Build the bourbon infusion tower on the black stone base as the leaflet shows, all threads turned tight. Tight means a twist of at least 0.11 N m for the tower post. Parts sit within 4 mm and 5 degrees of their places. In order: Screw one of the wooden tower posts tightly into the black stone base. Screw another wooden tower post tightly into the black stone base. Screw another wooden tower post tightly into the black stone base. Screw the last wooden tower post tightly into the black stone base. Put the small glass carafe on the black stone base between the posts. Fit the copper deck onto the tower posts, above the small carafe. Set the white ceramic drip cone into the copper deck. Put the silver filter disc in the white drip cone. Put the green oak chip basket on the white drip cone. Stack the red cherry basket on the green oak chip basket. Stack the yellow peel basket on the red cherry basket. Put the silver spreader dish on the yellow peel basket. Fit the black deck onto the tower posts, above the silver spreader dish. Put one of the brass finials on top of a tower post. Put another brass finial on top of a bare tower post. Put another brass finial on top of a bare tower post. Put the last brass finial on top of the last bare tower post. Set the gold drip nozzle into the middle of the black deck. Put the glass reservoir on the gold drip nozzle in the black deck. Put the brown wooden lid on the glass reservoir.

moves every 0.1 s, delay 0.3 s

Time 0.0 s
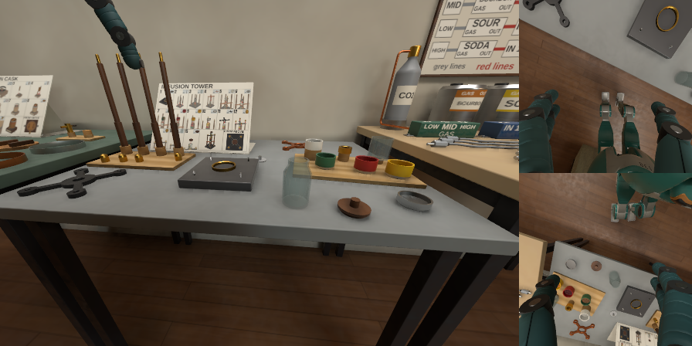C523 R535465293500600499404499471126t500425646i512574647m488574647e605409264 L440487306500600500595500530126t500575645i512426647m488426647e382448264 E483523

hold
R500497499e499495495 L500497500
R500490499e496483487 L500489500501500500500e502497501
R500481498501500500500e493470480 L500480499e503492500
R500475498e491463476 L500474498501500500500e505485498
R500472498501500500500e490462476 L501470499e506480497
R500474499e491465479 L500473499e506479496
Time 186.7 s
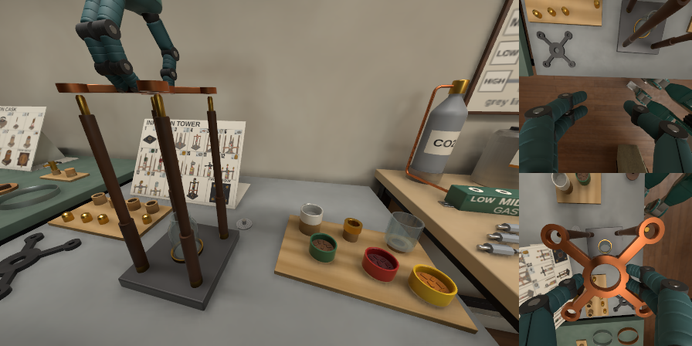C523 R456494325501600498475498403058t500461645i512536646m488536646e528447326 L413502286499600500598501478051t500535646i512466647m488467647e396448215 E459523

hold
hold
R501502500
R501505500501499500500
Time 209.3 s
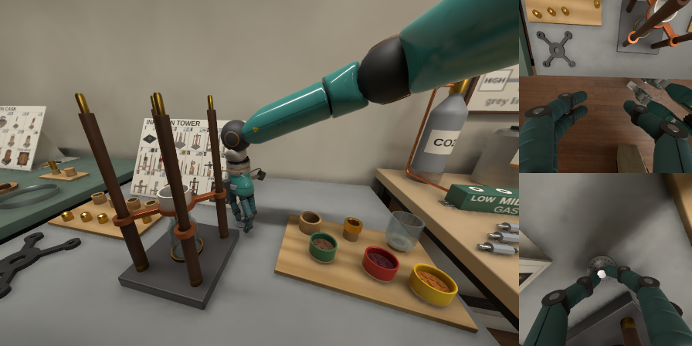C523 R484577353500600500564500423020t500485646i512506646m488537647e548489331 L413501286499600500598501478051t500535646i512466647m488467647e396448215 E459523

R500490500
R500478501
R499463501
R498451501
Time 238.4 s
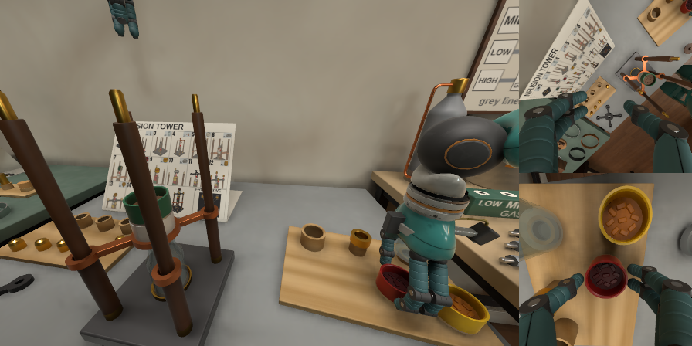C523 R556571303499600501481500402060t500461645i512538646m488538647e608481260 L436467348500600500549500413051t500535646i512466647m488467647e406433284 E507523

Rt500505500i500495500m500495500
Rt500501500i500499500m500499500
Rt500505499i500497500m500496499
Rt500509498i500493499m500493498
Rt500512497i500491498m500491498
hold
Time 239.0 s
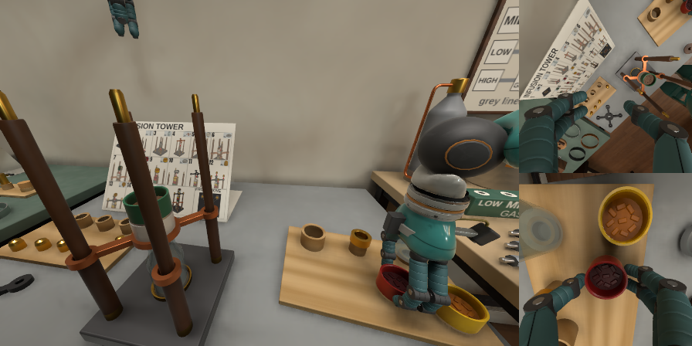C523 R556572303499600501481500402050t500466645i512533647m488533647e608481259 L436467348500600500549500413051t500535646i512466647m488467647e406433284 E507523

Rt500512498i500491499m500491499
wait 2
R499489500
R498476500
R491461501
R482452500
R473448501e489473512
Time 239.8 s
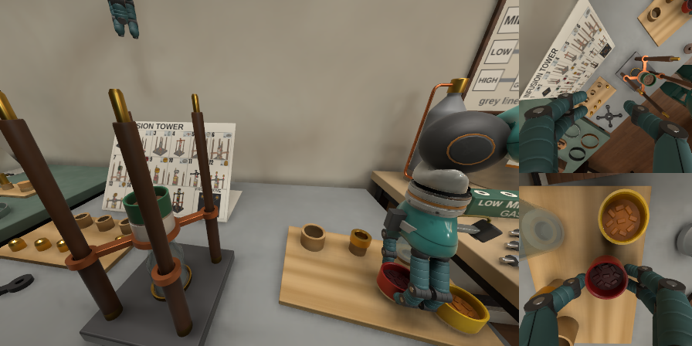C523 R556568303499600501481500402049t500467645i512533647m488533647e608480259 L436467348500600500549500413051t500535646i512466647m488467647e406433284 E507523

R466449501
R461450501
R459452501
R457454501
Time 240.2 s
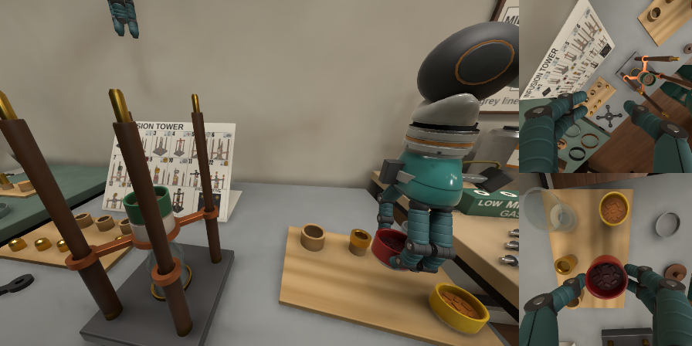C523 R547548303499600501481501402049t500467645i512533647m488533647e607470262 L436466348500600500549500413051t500535646i512466647m488467647e406433284 E507523

R456456501
R455456502500499499500
R455457501
R454457500
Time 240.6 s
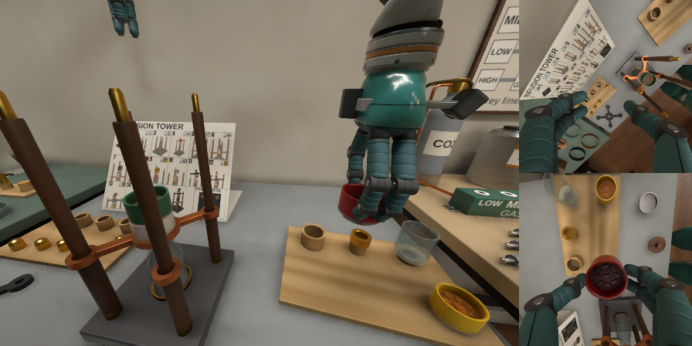C523 R529527304499600500481500402049t500467645i512533647m488533647e596461269 L436466348500600500549500413051t500535646i512466647m488467647e406433284 E507523

R453459500
R452461499
R450462499
R448464498500499500500
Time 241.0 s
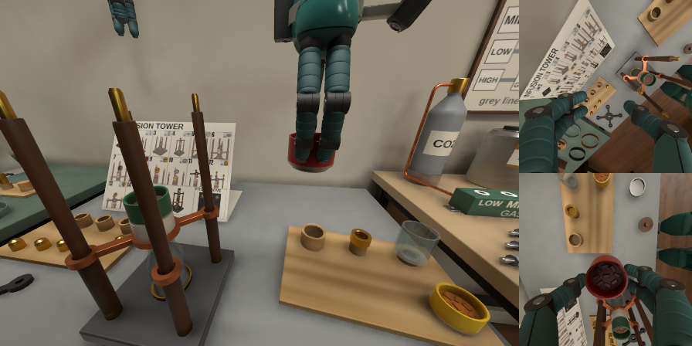C523 R509509304500600500482500402049t500467645i512533647m488533647e580452276 L436466348500600500549500413051t500535646i512466647m488467647e406433284 E507523

R447468498
R445474498
R443482500500500500500
R448497502
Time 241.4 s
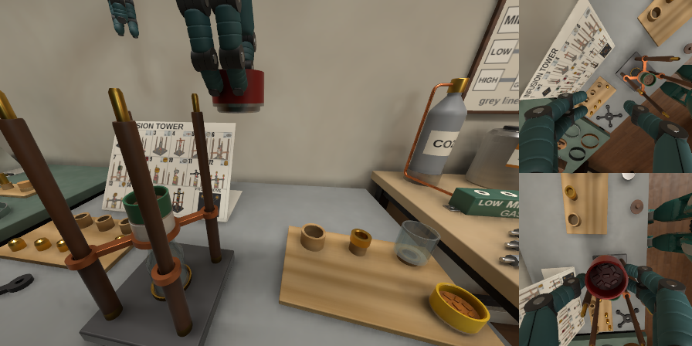C523 R487492304501600500483500402049t500467645i512533647m488533647e559443279 L436466348500600500549500413051t500535646i512466647m488467647e406433284 E507523

R456515505
R468535506500499501500
R479550505
R489557503
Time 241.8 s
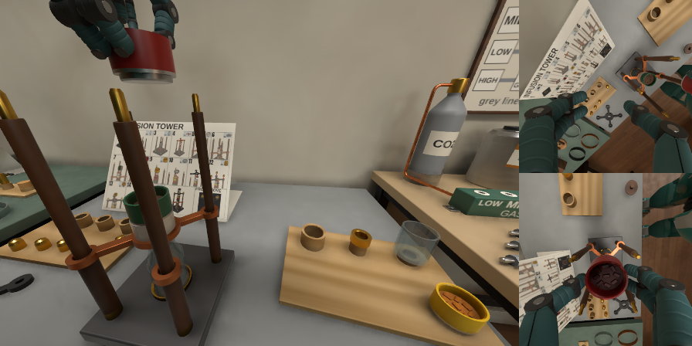C523 R464488305501600500483500402049t500467645i512533647m488533647e533440276 L436466348500600500549500413051t500535646i512466647m488467647e406433284 E507523

R495554501
R498543500
R499530500
R500515500
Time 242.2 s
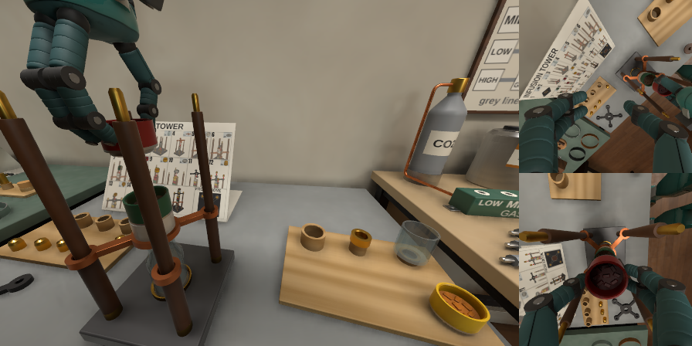C523 R456509307500600499483499401049t500467645i512533647m488533647e523450276 L436466348500600500549500413051t500535646i512466647m488467647e406433284 E507523

hold
hold
R500500500
R501501501501500501500
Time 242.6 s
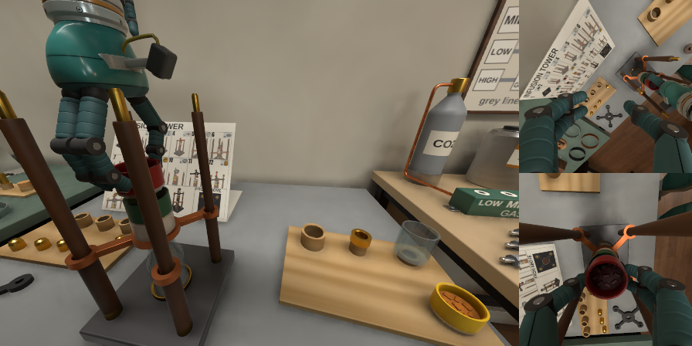C523 R456520307500600500483500401049t500467645i512533647m488533647e523458277 L436466348500600500549500413051t500535646i512466647m488467647e406433284 E507523

R502502502
hold
R500502500
R500504500
R500505500
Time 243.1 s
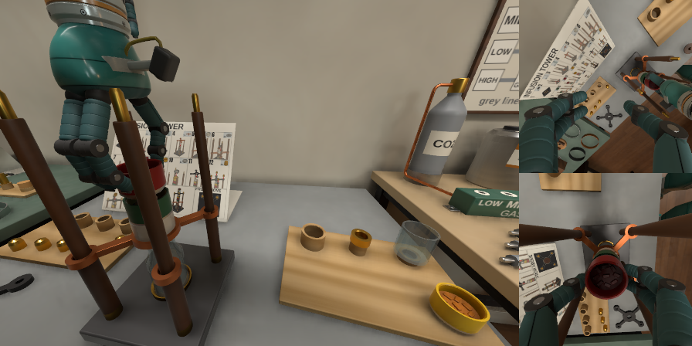C523 R456521307499600501483500401049t500467645i512533647m488533647e524458278 L436466348500600500549500413051t500535646i512466647m488467647e406433284 E507523

R500505500
R500505500
hold
hold
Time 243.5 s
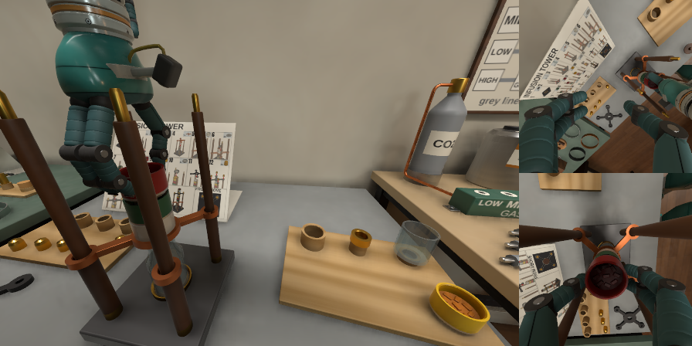C523 R456522307499600500483500401049t500467645i512533647m488533647e524459278 L436466348500600500549500413051t500535646i512466647m488467647e406433284 E507523

R500499500t500510498i500491498m500492498
Rt500504499i500496499m500496499
Rt500499500i500501500m500501500
Rt500498500i500502500m500502500
